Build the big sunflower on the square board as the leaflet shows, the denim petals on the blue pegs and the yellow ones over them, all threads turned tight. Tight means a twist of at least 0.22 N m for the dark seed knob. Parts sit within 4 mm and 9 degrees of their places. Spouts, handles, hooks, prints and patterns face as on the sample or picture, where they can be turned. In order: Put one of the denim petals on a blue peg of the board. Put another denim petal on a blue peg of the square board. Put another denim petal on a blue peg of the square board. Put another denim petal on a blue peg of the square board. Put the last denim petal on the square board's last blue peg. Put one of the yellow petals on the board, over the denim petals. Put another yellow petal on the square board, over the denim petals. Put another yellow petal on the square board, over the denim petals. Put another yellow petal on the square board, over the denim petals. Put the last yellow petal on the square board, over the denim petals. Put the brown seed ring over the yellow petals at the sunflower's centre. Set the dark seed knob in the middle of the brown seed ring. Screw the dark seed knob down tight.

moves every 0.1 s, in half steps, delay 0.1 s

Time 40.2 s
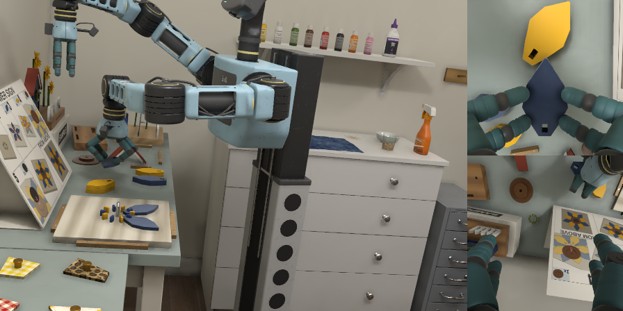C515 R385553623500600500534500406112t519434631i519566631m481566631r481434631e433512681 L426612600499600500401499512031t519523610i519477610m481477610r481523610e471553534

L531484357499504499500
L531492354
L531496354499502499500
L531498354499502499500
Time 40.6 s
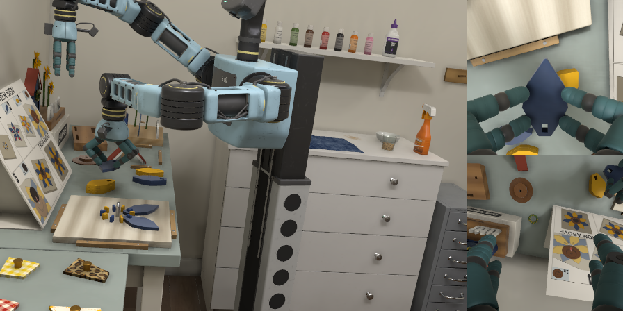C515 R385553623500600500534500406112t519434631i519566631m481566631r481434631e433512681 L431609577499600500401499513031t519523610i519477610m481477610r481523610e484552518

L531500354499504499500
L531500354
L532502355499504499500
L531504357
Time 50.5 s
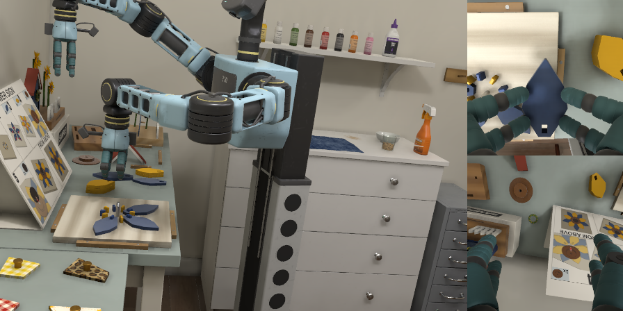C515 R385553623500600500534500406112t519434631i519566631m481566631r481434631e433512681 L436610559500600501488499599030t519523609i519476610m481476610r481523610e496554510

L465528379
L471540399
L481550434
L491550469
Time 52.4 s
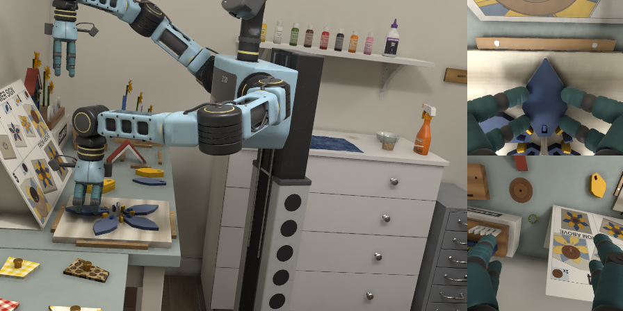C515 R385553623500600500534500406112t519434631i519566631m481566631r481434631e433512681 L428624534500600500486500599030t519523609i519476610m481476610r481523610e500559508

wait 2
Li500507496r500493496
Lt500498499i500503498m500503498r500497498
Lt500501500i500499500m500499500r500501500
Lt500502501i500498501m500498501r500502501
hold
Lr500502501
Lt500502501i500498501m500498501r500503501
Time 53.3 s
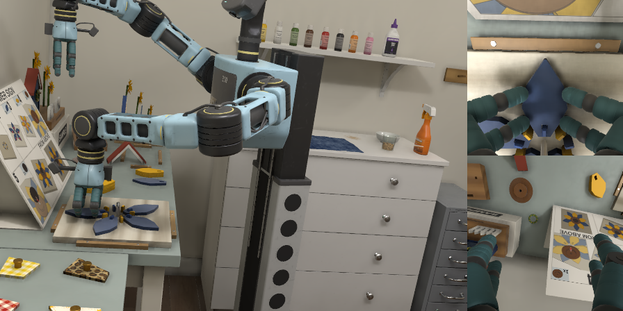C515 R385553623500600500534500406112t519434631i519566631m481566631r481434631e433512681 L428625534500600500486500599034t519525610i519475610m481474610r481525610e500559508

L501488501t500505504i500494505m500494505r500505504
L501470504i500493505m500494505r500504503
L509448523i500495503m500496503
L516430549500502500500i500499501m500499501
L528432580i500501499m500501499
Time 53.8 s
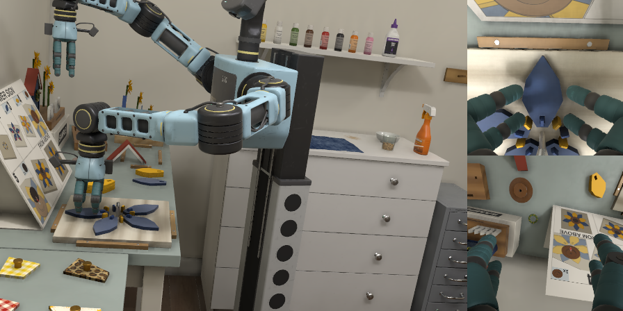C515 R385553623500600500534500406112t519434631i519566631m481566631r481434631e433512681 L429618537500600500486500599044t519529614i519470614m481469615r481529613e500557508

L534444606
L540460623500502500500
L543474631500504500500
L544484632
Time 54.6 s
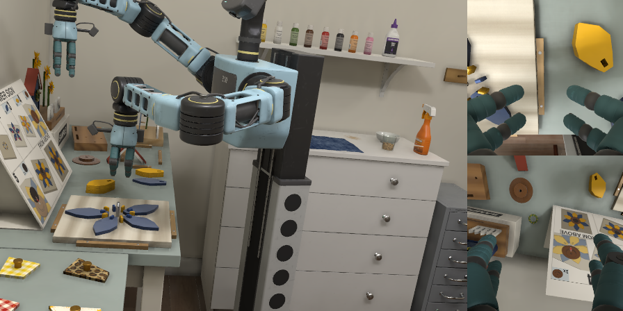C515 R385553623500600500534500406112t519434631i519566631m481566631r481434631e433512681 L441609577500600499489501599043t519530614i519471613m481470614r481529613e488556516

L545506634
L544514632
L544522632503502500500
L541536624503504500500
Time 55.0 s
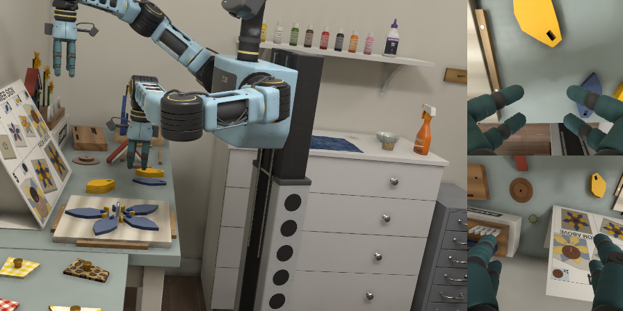C515 R385553623500600500534500406112t519434631i519566631m481566631r481434631e433512681 L448611598500600499490501600043t519530614i519471613m481470614r481529613e476558528

L537552611
L528560583
L519558552
L512542525
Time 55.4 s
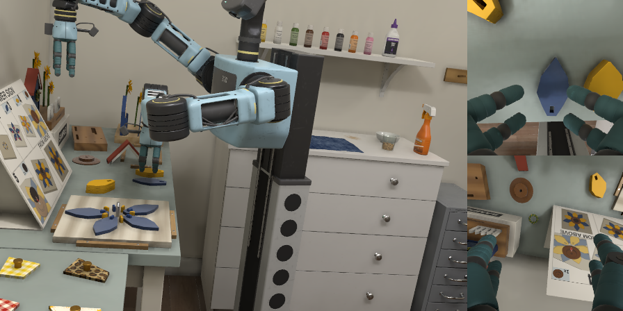C515 R385553623500600500534500406112t519434631i519566631m481566631r481434631e433512681 L453620614500600499492501600043t519530614i519471613m481470614r481529613e470563539

L506524508
hold
hold
hold
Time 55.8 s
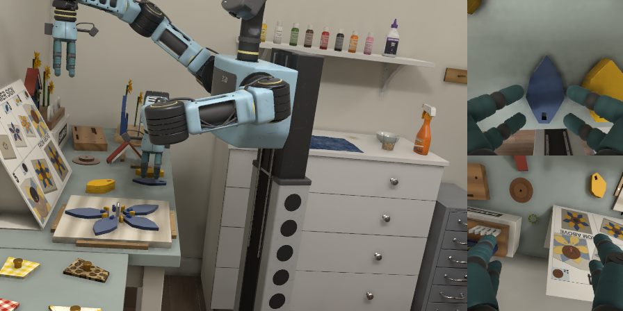C515 R385553623500600500534500406112t519434631i519566631m481566631r481434631e433512681 L454623615500600500492500600043t519530614i519471613m481470614r481529613e470565540

hold
L503506500500502500500
L503516500500504500500
L503524500500506500500
L503526500
L503522500
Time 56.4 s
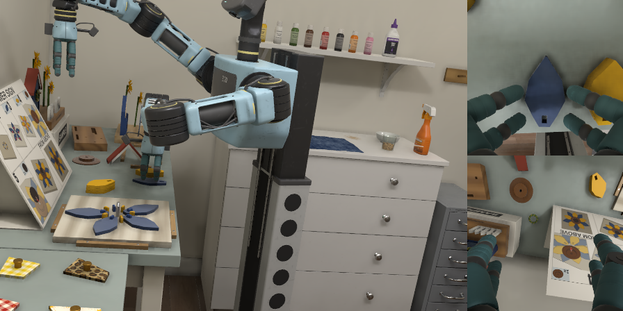C515 R385553623500600500534500406112t519434631i519566631m481566631r481434631e433512681 L454626615500600500494500600043t519530614i519471613m481470614r481529613e470566541

L503516500t500498498i500502498m500502498r500498498
L503510500t500491496i500509496m500509496r500491496
Lt500491496m500509496
Lt500492497i500509497m500508497r500491497
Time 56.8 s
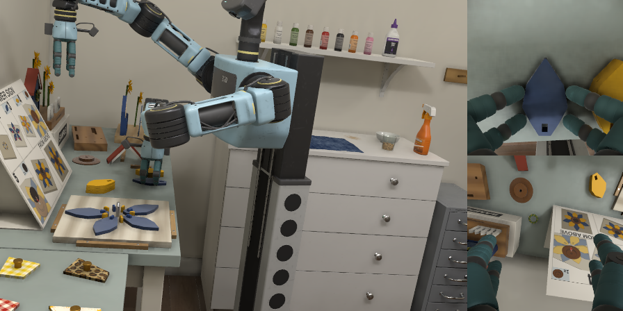C515 R385553623500600500534500406112t519434631i519566631m481566631r481434631e433512681 L454629615500600500495500600034t519525611i519474611m481474612r481525611e470567541

Lt500502500i500499500m500499500r500501500
Lt500498497i500505496m500504496r500496496
Lt500496496i500507495m500506495r500494495
Lt500494496i500509495m500508495r500492495
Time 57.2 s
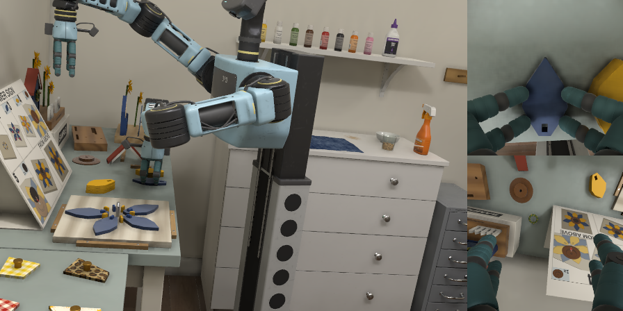C515 R385553623500600500534500406112t519434631i519566631m481566631r481434631e433512681 L454629615500600500495500600031t519523609i519476609m481476609r481523609e470567541

Lr500491496
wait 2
L501478499
L500454492500504500500
L494422466500518500500
L486404434500536500500
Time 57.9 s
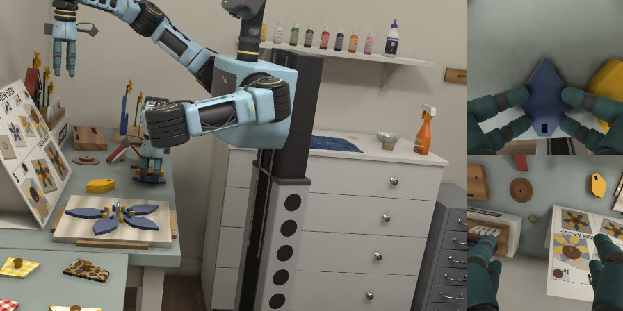C515 R385553623500600500534500406112t519434631i519566631m481566631r481434631e433512681 L454625614500600500496500600031t519523609i519476609m481476609r481523609e470564539

L476410393500558500500
L467430359500576500500
L461456336500588500500
L458476325499594501500
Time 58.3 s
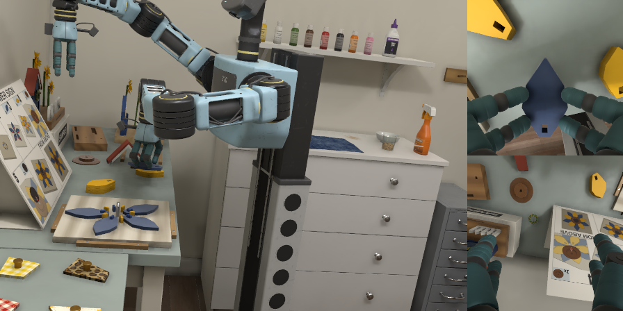C515 R385553623500600500534500406112t519434631i519566631m481566631r481434631e433512681 L449611597500600501527500596031t519523609i519476609m481476609r481523609e480557524

L458492322499596501500
L458504322497596500500
L461520331497590500500
L464538348497582500500
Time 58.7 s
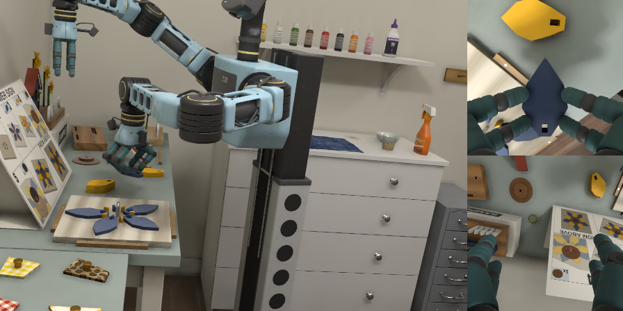C515 R385553623500600500534500406112t519434631i519566631m481566631r481434631e433512681 L442610569500600501572499569031t519523609i519476609m481476609r481523609e495555511

L476554393497556500500
L488560441497532500500
L498546479
hold
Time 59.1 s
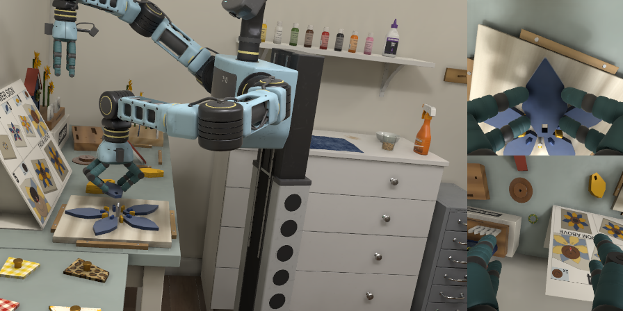C515 R385553623500600500534500406112t519434631i519566631m481566631r481434631e433512681 L438617553501600501589499545031t519523609i519476609m481476609r481523609e500556508

hold
hold
hold
hold
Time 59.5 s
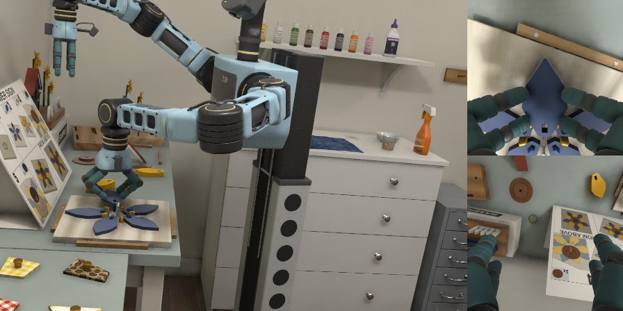C515 R385553623500600500534500406112t519434631i519566631m481566631r481434631e433512681 L438620552500600500590500543031t519523609i519476609m481476609r481523609e500558508

L500500500
L500502500500500503500
L500504500
L501508501
L501512501
L501518501
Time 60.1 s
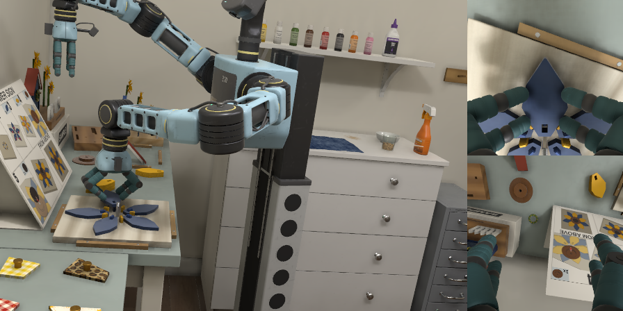C515 R385553623500600500534500406112t519434631i519566631m481566631r481434631e433512681 L438621552499600500590501543031t519523609i519476609m481476609r481523609e501558508

L501520501
L501518501
L501512501
hold
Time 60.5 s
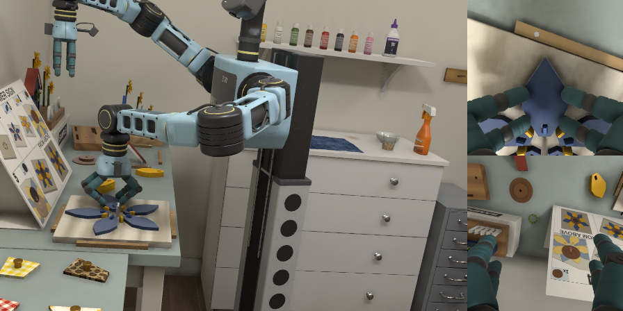C515 R385553623500600500534500406112t519434631i519566631m481566631r481434631e433512681 L438624552499600500590501543031t519523609i519476609m481476609r481523609e501559508

hold
Lt500496498i500507497m500506497r500494497
Lt500499499i500502499m500502499r500498499
Lt500501500i500499500m500499500r500501500
Lt500502501i500498501m500498501r500502501
hold
Lr500502501
L503496500t500503503i500496503m500496503r500504503
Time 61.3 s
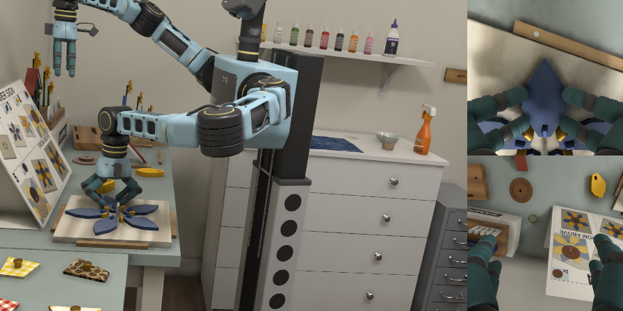C515 R385553623500600500534500406112t519434631i519566631m481566631r481434631e433512681 L438625552499600500590501543034t519525610i519475610m481475610r481525610e501559508

L503482500t500504503i500495504m500495504r500506504
L501462504500496500500i500495504m500495504r500504503
L495440517500474500500i500498502m500498502
L488426533500450500500m500500499
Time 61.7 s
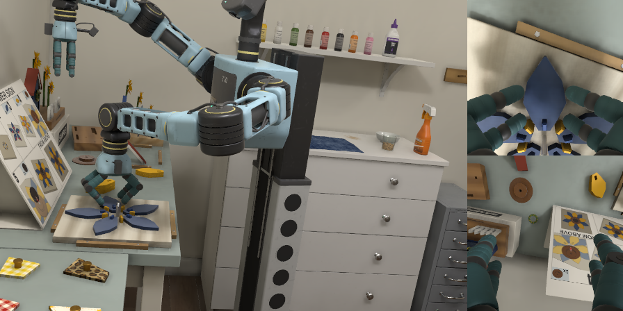C515 R385553623500600500534500406112t519434631i519566631m481566631r481434631e433512681 L438620552499600500589501546042t519528613i519470614m481470614r481529613e500558508

L481432548500426500500i500501499m500501499
L477448558500412500500
L475468563501404499500
L475480565501400499500
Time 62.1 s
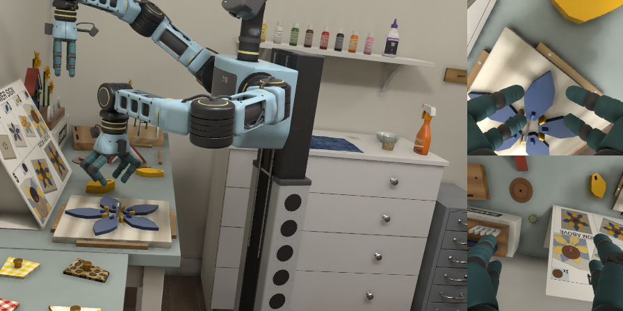C515 R385553623500600500534500406112t519434631i519566631m481566631r481434631e433512681 L435611559499600500565501576041t519528613i519471613m481471613r481529613e496556510

L475490565500400500500
L475494565500400500500
L477498564500400500500
L477502564500398500500e454504544
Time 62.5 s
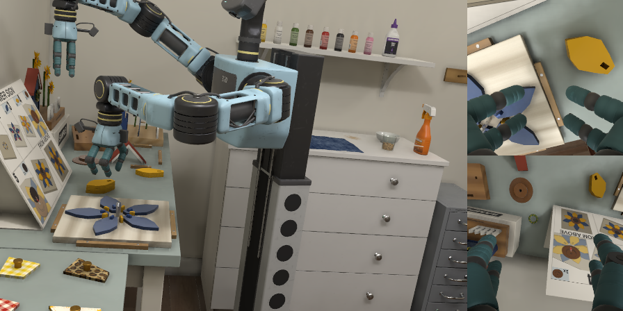C515 R385553623500600500534500406112t519434631i519566631m481566631r481434631e433512681 L430610571500600499507501600041t519529613i519471613m481471613r481529613e485556518

L477506564500398500500e454504547
L475512565500400503500e457504547
L477520561500404503500
L477528555500412503500
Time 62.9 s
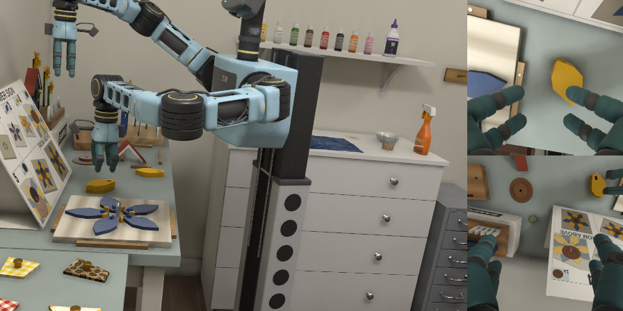C515 R385553623500600500534500406112t519434631i519566631m481566631r481434631e433512681 L425611581500600499453501588041t519529613i519471613m481471613r481529613e478557526

L485536541500432500500
L492540528500454500500
L496530516501474501500
hold
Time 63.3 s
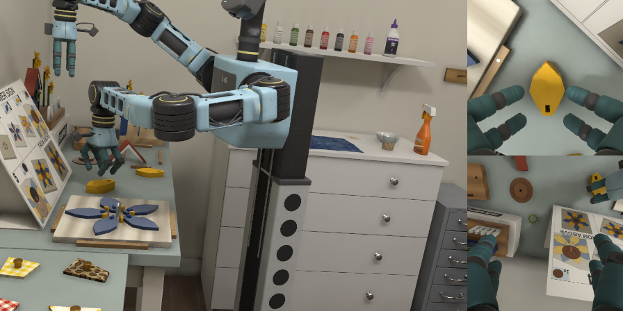C515 R385553623500600500534500406112t519434631i519566631m481566631r481434631e433512681 L423617587501600499427501569041t519529613i519471613m481471613r481529613e474560531

hold
hold
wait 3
L504498499
hold
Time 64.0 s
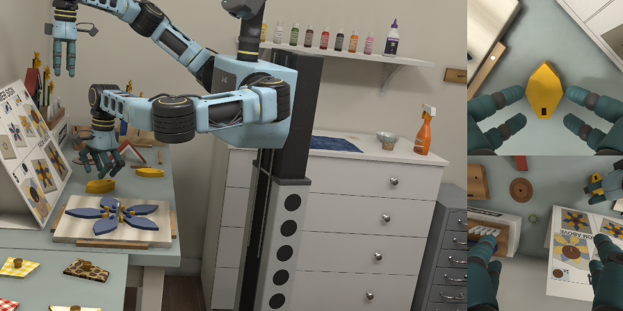C515 R385553623500600500534500406112t519434631i519566631m481566631r481434631e433512681 L423618587500600500426500567041t519529613i519471613m481471613r481529613e474561531

hold
hold
L501502499
L500512497
L500522497500502500500
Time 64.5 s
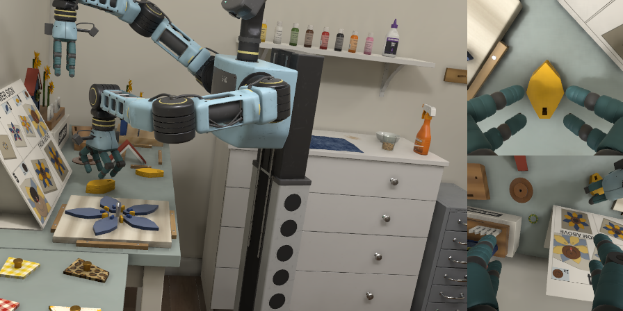C515 R385553623500600500534500406112t519434631i519566631m481566631r481434631e433512681 L423618587500600500426500567041t519529613i519471613m481471613r481529613e475561531

L500530497
L501532499
L501528499
L503518500t500497497i500503497m500503497r500497497
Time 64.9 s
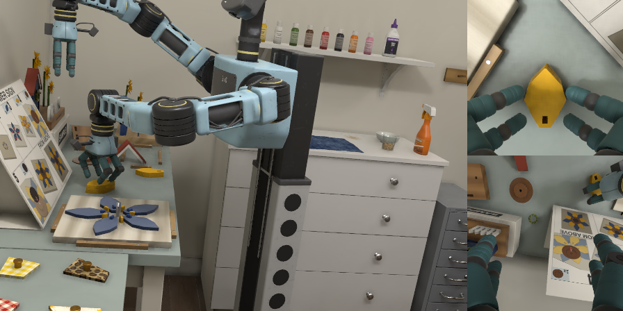C515 R385553623500600500534500406112t519434631i519566631m481566631r481434631e433512681 L423622587500600500427500568041t519529613i519471613m481471613r481529613e475563531

L503510500t500491496i500509496m500509496r500491496
Lt500491497
Lt500492499i500509498m500509498r500491498
Lt500502500i500499500m500500499r500501500
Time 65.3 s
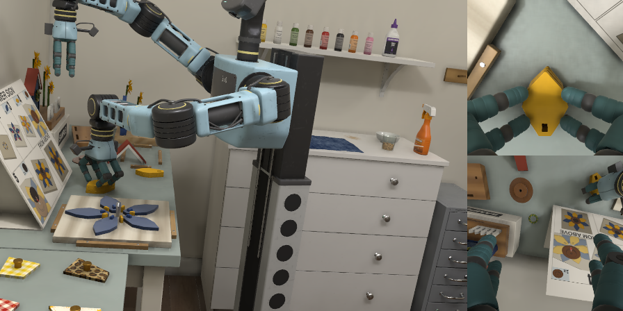C515 R385553623500600500534500406112t519434631i519566631m481566631r481434631e433512681 L423625587500600500427500568029t519522610i519477610m481477610r481523610e475563531

Lt500500498i500503498m500503498r500498498
Lt500499498m500504498r500497498
Lt500494497i500508496m500508496r500492496
hold
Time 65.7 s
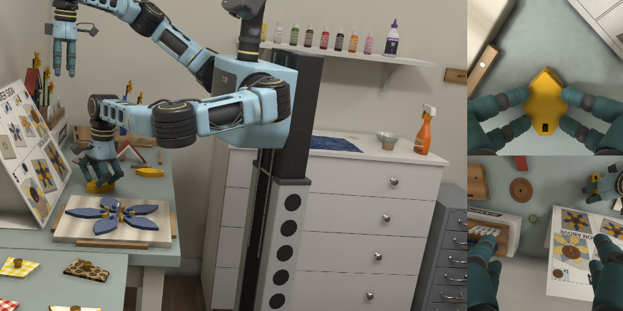C515 R385553623500600500534500406112t519434631i519566631m481566631r481434631e433512681 L423625587500600500427500568029t519523609i519477610m481477610r481523610e475564531

hold
L501490499m500508495
L501474499t500494497
L504450484i500508496r500492496
L508430457
L516426423500502500500
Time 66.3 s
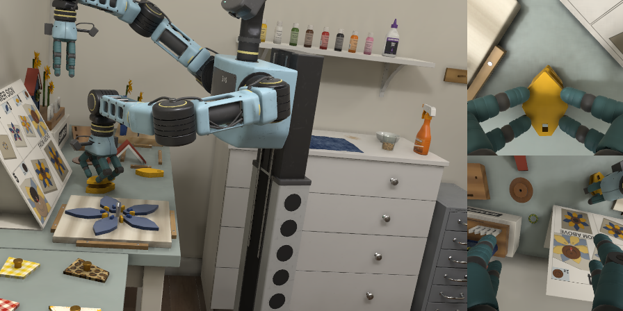C515 R385553623500600500534500406112t519434631i519566631m481566631r481434631e433512681 L423620585500600500427500568029t519522609i519477610m481477610r481523610e475562530

L520438394
L525456374499504499500
L527474364499504499500
L527486361499504499500
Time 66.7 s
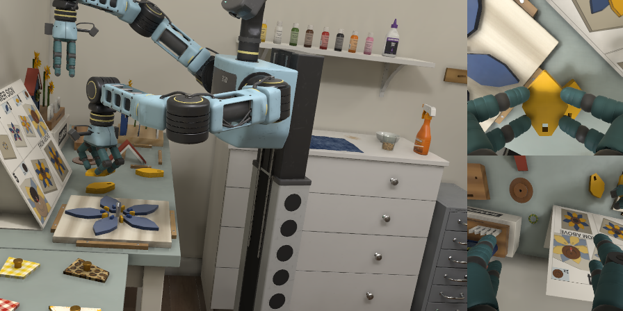C515 R385553623500600500534500406112t519434631i519566631m481566631r481434631e433512681 L426611569500600500428500569029t519522609i519477610m481477610r481523610e483557520

L527494358499504499500
L527500361500504500500
L527506361500504500500
L527516367500504500500
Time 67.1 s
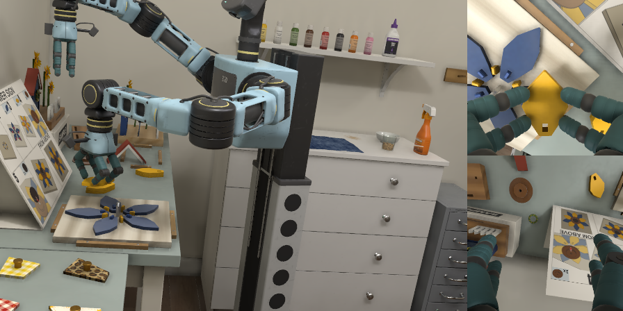C515 R385553623500600500534500406112t519434631i519566631m481566631r481434631e433512681 L430610543500600501430499571029t519522609i519477610m481477610r481523610e499556508

L524532378499504499500
L520546405
L512556442
L505548474
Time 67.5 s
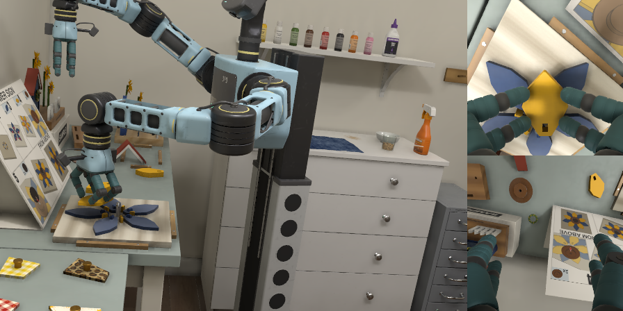C515 R385553623500600500534500406112t519434631i519566631m481566631r481434631e433512681 L433616526501600501431500572029t519522609i519477610m481477610r481523610e507557505

hold
hold
L501502504
hold
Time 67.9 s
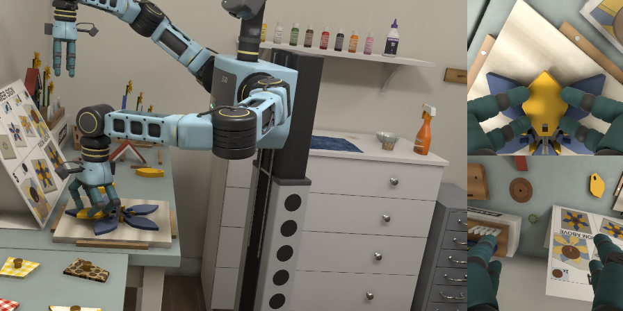C515 R385553623500600500534500406112t519434631i519566631m481566631r481434631e433512681 L433620525501600500431500572029t519522609i519477610m481477610r481523610e507559505

hold
L503498503499502501500
L501498504499504501500
hold
L501500504
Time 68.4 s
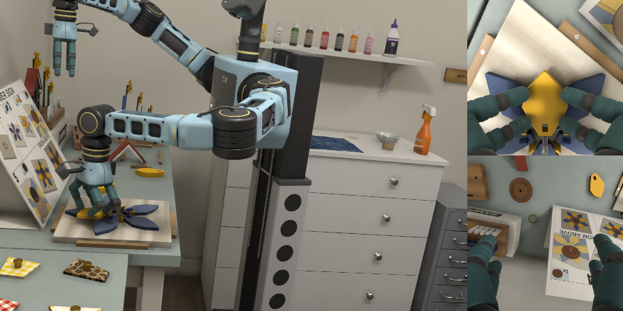C515 R385553623500600500534500406112t519434631i519566631m481566631r481434631e433512681 L433620525500600500431500573029t519522609i519477610m481477610r481523610e507559505

L503502503
L501508501
L501510501
L501514501
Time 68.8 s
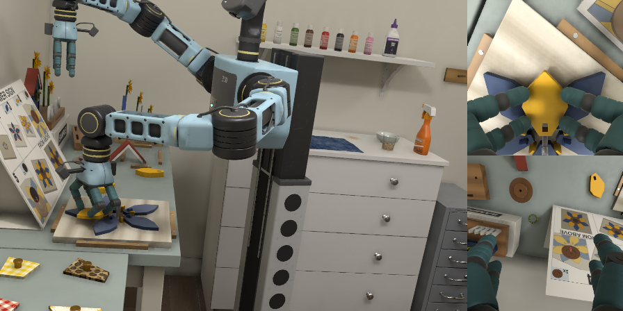C515 R385553623500600500534500406112t519434631i519566631m481566631r481434631e433512681 L433621525500600500432500573029t519522609i519477610m481477610r481523610e507559505

L501512501
hold
hold
hold
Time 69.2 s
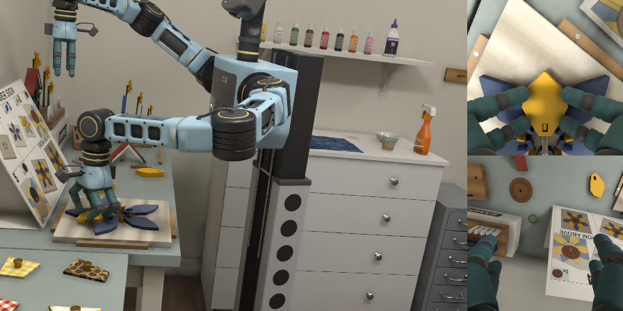C515 R385553623500600500534500406112t519434631i519566631m481566631r481434631e433512681 L433623525500600500432500573029t519522609i519477610m481477609r481523609e507559505

hold
Lt500497499i500504498m500504498r500496498
Lt500501500i500501500m500501500r500501500
Lt500502500i500498500m500498500r500502500
hold
Lr500502501
Li500498501
L503490503t500505504i500494505m500494505r500506505
L503474503i500494505m500494505r500506505
L499454518t500504503m500496504
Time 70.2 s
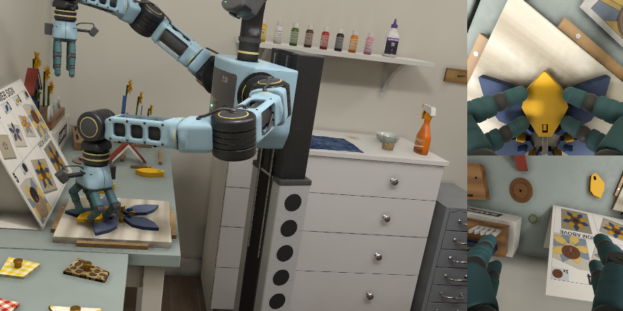C515 R385553623500600500534500406112t519434631i519566631m481566631r481434631e433512681 L433623525500600500432500573034t519525610i519475610m481474610r481526610e507559505

L493436547i500499501m500499501r500501501
L487434579500498500500i500500499m500501499r500499499
L483446609500496500500i500501499
L480464626
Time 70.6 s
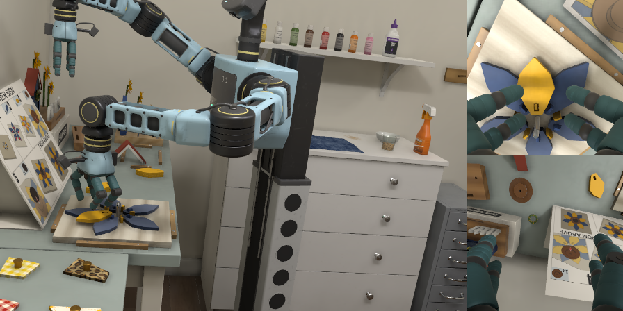C515 R385553623500600500534500406112t519434631i519566631m481566631r481434631e433512681 L432614531500600499432500573042t519529613i519471614m481471614r481530614e505557506

L479478633500494500500
L478488637
L479496639501494501500
L479504639
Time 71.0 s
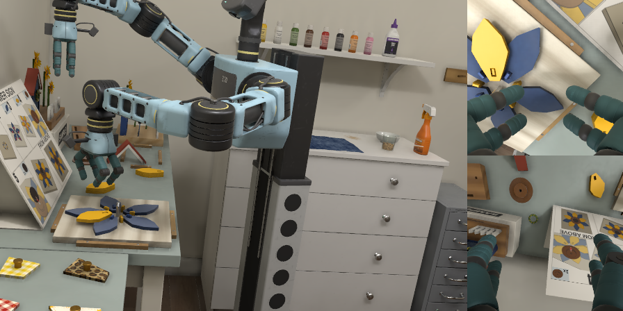C515 R385553623500600500534500406112t519434631i519566631m481566631r481434631e433512681 L428610554500600499430501571041t518529613i519471613m481472613r481529613e491558514

L480512637503496500500
L480526632501496499500
L483542620500496500500
L487552596501496501500
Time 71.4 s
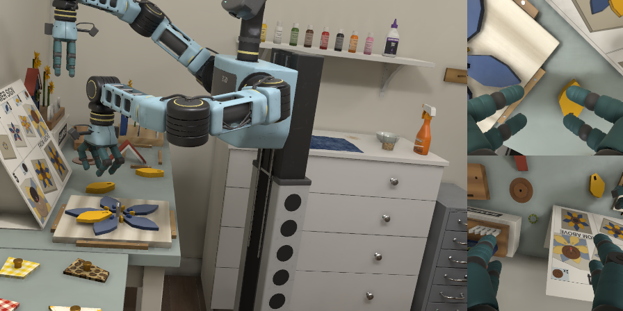C515 R385553623500600500534500406112t519434631i519566631m481566631r481434631e433512681 L424612576500600499428501569041t518529613i519471613m481472613r481529613e478560525

L491554564
L496546533
hold
L503512503
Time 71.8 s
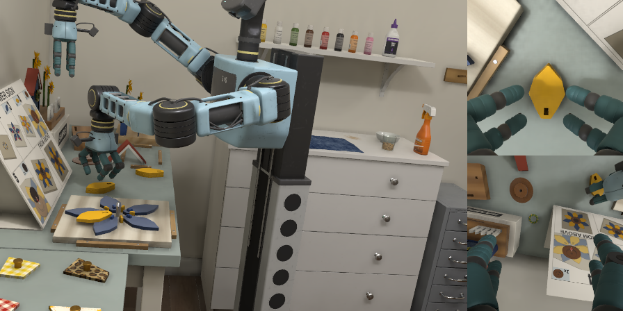C515 R385553623500600500534500406112t519434631i519566631m481566631r481434631e433512681 L423620587500600499427501568041t518529613i519471613m481472613r481529613e475563531

hold
hold
hold
L501504499
L501512499500504500500
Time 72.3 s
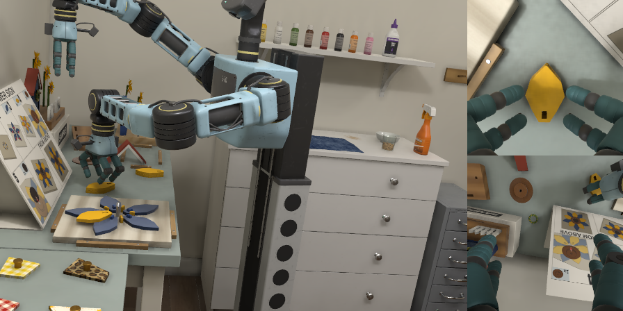C515 R385553623500600500534500406112t519434631i519566631m481566631r481434631e433512681 L423621587500600500427500568041t518529613i519471613m481472613r481529613e475564531

L501522499
L503526500
L501524501
L503518500
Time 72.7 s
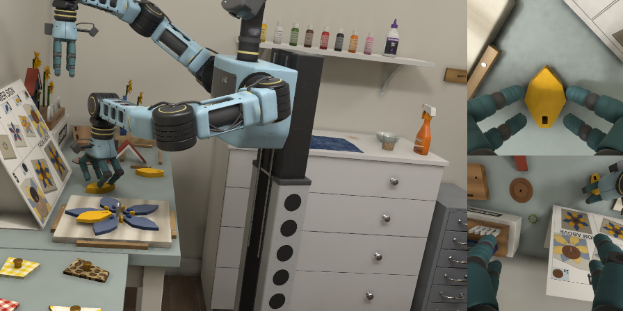C515 R385553623500600500534500406112t519434631i519566631m481566631r481434631e433512681 L423625587500600500428500569041t518529613i519471613m481472613r481529613e475566531

Lt500491496i500509496m500509496r500492496
L503504500
Lt500492497r500492497
Lt500503500i500498500m500498500r500502500
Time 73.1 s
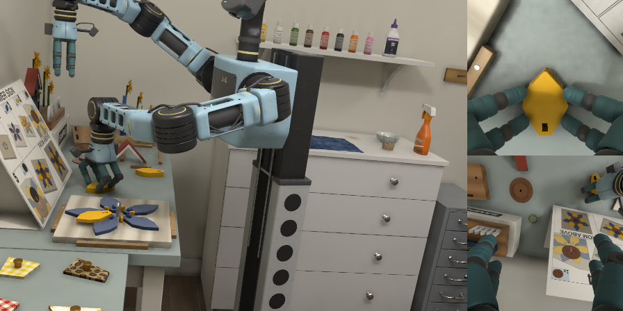C515 R385553623500600500534500406112t519434631i519566631m481566631r481434631e433512681 L423627587500600500428500569029t518523610i519477610m481477610r481523610e475566531

Lt500501500i500500499m500500499r500500499
Lt500500499i500503499m500503499r500497499
Lt500493496i500508495m500509495r500491495
hold
Li500508496
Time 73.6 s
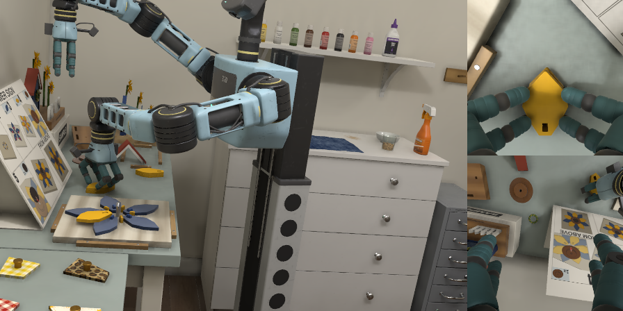C515 R385553623500600500534500406112t519434631i519566631m481566631r481434631e433512681 L423627587500600500428500569029t518523609i519477610m481477610r481523610e475566531

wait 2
L501490499
L501472499
L507448487500494500500
L517428466500482500500
L529424442500468500500
